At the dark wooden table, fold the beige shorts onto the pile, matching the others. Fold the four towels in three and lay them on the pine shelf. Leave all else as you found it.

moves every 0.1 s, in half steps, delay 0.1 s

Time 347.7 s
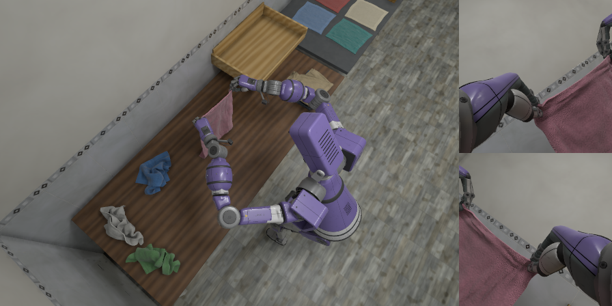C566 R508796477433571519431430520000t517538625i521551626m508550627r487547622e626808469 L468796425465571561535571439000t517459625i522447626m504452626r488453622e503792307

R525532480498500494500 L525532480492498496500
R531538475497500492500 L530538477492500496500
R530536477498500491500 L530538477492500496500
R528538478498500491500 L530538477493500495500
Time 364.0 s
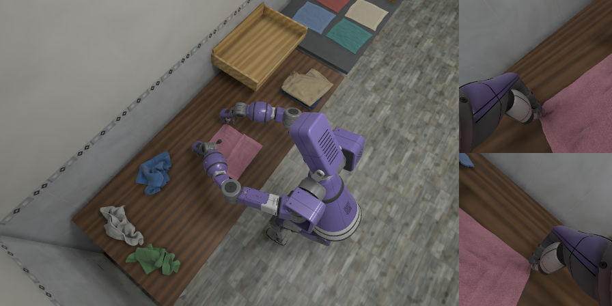C566 R501881475506600497415507552006t514538624i521559626m504560626r487563623e593824450 L464881423505600495575493435002t515461623i521445625m505442626r486439623e507814341

R503498498504500505500t500479500i500517499m500514500 L503498500504500505500i499483500m499487499r502488499
R503498498504500505500m501508499r500506499 L503498498t500509499i499489499m499492499r501494499
R503498498 L503498498502500503500r501496499e495492491
R503496498502500503500i499500500 L502496499502500503500m500496500
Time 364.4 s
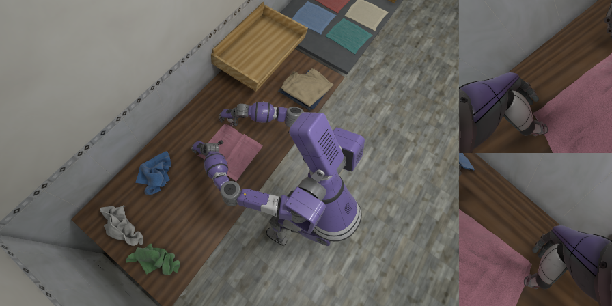C566 R502881475503600498415503553053t515512625i522582626m504579626r487580622e595825451 L465881423503600497575496434052t515488625i521422626m504421625r487420622e507814339

R503496498504500505500 L502496499502500503500
R503498498 L502496499504500502500
hold
L500500497501500502500
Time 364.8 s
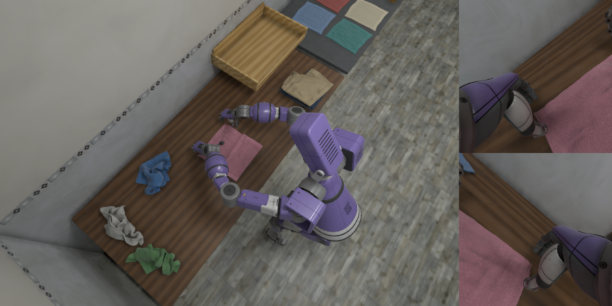C566 R502880474501600500415500553057t515511625i521582626m504582625r487583621e597826453 L465880423501600500576500434056t515488624i521417625m504417625r488417622e506813337

hold
hold
R502512496500502500500t500503500i500498500m500497500r500497500 L503512498499498498500t500497500i500503500m500503500r500503500
R505524493499502498500t501504500m500499500 L505524493498496497500t500495500i500502500m500501500
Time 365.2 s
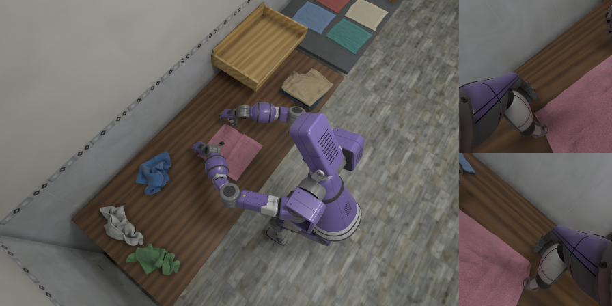C566 R502880474501600500415501553057t515511625i521582626m504582625r487583621e597826453 L465880422500600500575500434056t515488624i521417625m504417625r488417622e506813336

R504528492498502497500t501511499i500495499m500497500 L505528491496494495500t500490500i500505500m500503500
R502526493498502497500t500502500i500499500m500499500 L504526489t500499500i500501500m500501500
R502526493498502497500t500507499i500495499m500496500 L502526493499498498500t500502500i500501500
R503524498t500496500i500501500m499500500 L500524497
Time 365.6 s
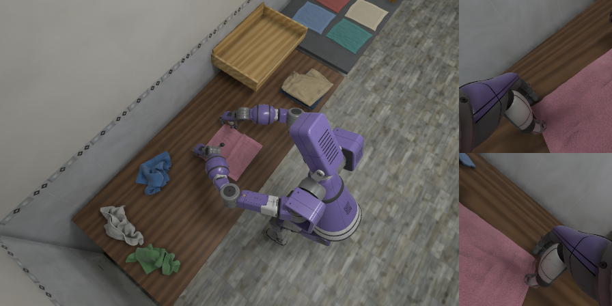C566 R503886473503600498416503554047t515517624i521579625m504580625r487580621e597829451 L466886420502600498578497437047t515482624i521421625m504420625r488420622e506816337

R501520502 L501522502
R500520500m500501500 L500520500
R500512500 L500512500
hold
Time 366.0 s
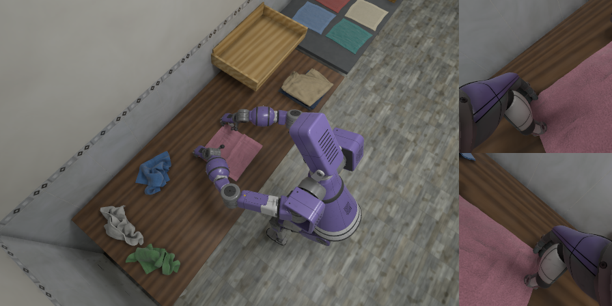C566 R503890473503600498416504554049t515515624i521579625m503579625r487580621e596830450 L466890420503600498578497437049t515485624i521421625m504420625r488420622e507818337

R500506500
Rm500501500 Li500499500
Rt500503500i500498500m500498500r500497500 Lt500497500i500503500m500503500r500503500
Rt500505500i500495500m500496500r500495500 Lt500495500i500505500m500505500r500505500
Rr500495500 Lr500505500
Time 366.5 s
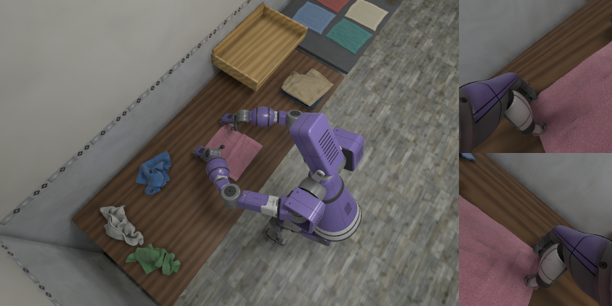C566 R503890473503600498416503554046t515516624i521577625m504577625r487578621e596830450 L466890420502600499578498437046t515483624i521423625m504423625r488422622e507818337

Rt500504500m500496500r500495500 Lt500496500i500505500m500505500r500505500
Rt500504500i500496500m500496500r500495500 Lt500496500i500505500m500505500r500505500
Rt500504500i500496500r500495500 Lt500496500i500505500m500505500r500505500
Rt500504500i500496500m500496501r500495500 Lt500496500i500505500m500505500r500505500
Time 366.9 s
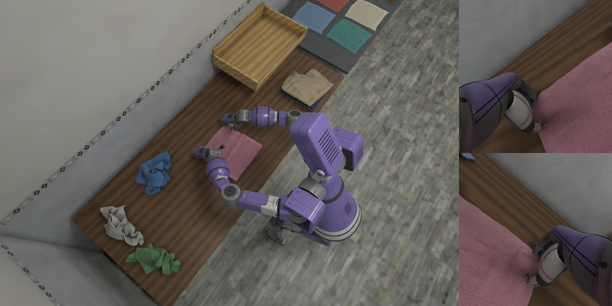C566 R503890473503600498416503554038t515520624i521574625m504573625r487572621e596830450 L466890420502600499578498437037t515480624i521427625m504428625r488428622e507818337

Rt500504500i500496500m500496501r500495500 Lt500496500i500505500m500505500r500505500
Rt500504500i500496500m500496500r500495500 Lt500495500i500505500m500504500r500505500
Rt500504500i500496500m500495500r500495500 Lt500495500i500506500m500504500r500505500
Rt500505500i500496500m500495500r500495500 Lt500495500i500506500m500504500r500505500
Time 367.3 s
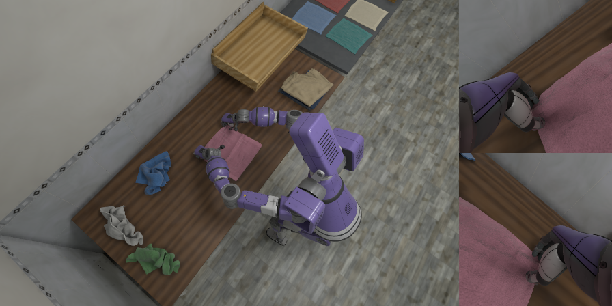C566 R503890473503600498416503554031t515523624i521569625m504568625r487566621e596830450 L466890420502600499578497437027t515475625i521432626m504434625r488434622e507818337

Rt500505500i500496500m500496500r500495500 Lt500495500i500506500m500504501r500505500
Rt500505500i500496500m500495500r500495500 Lt500495500i500506500m500504501r500505500
Rt500505500i500496500m500495500r500495500 Lt499494500i500506500m500505500r500505500
Rt499506500i500496500r500495500 Lt499494500i500506500m500506500r500505500
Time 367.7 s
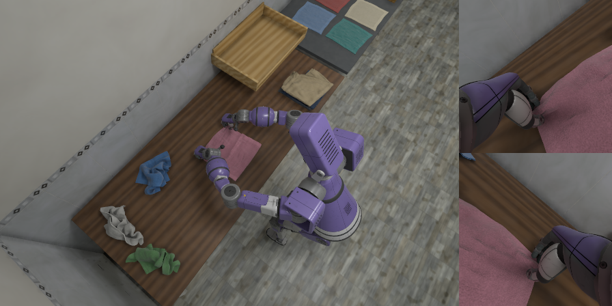C566 R503890473503600498416503554021t516527625i521565625m504562625r487560622e596830450 L466890420502600499578497437016t516470625i521439626m504439626r488440622e507818337

Rt499506500i500496500m500495500r500495500 Lt500494500i500507500m500506500r500505500
Rt500506499i500496500m500495500r500495500 Lt500493500i500507500m500506500r500505500
Rt500507499i500495500m500495500r500495500 Lt500492499i500508499m500506499r500505500
Rt500507499i500495500m500495500r500495500 Lt500491499i500508498m500507499r500505500
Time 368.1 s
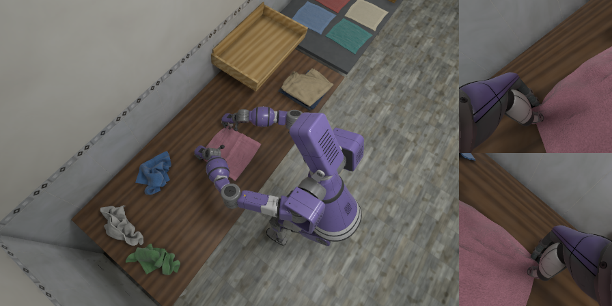C566 R503890473503600498416503554011t515533625i521561626m504556625r487553622e596830450 L466890420502600499578497437005t515466626i521446627m504445626r488447622e507818337

Ri500494500m500495500r500495500 Lt500495499i500507498m500507499r500506500
Rt500506500i500494500m500494500r500495500 Li500504499m500506500
Rt500502499i500493499m500493499 Lt501487497i499507498m500502499
Ri500491499m500493499 Lt502475492i498513495m501505497
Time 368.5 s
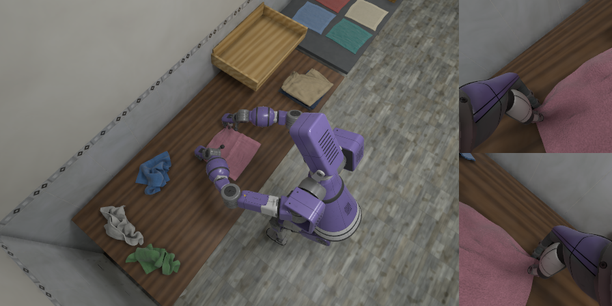C566 R503890473503600498416503554006t515534625i521557627m504553627r487547622e596830450 L466890420502600499578497437002t515466626i521448626m504450626r488453622e507818338

Rt500502499i500491499m500497499 Lt504464484i498520491m501508494
Ri500492498m501498498 Lt504462482i498522490m501510494
Rt500511498m501495498
Rt501523492i499489495m501491496
Rt503533486i498483492m501488495
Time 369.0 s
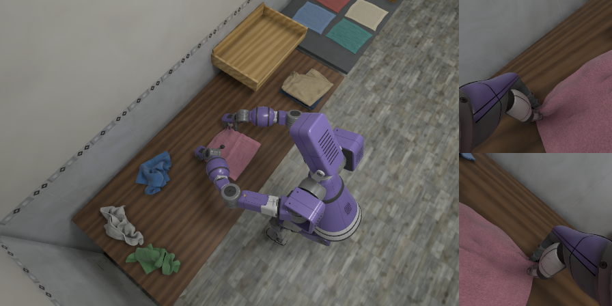C566 R503890473503600498416503554003t516533625i522551626m504551626r487546622e596830450 L466890420502600498578497437000t515463626i521448626m503450625r488453622e507818338

Rt503535484i497481491m501487494
Rm501488494
hold
hold
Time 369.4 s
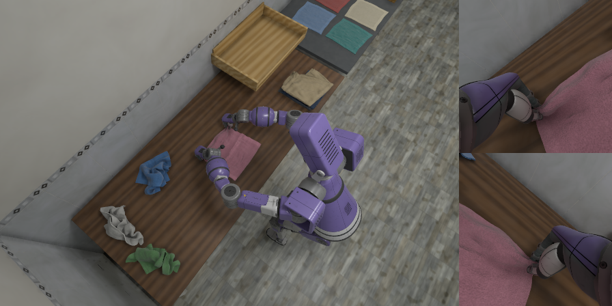C566 R503890473503600498416503554000t517535625i522551626m507549626r487546622e596830450 L466890420502600498578497437000t515463626i522449626m503450625r488453622e507818338

Ri496481491
hold
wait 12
R503494498 L502492499
R505482496 L503480498
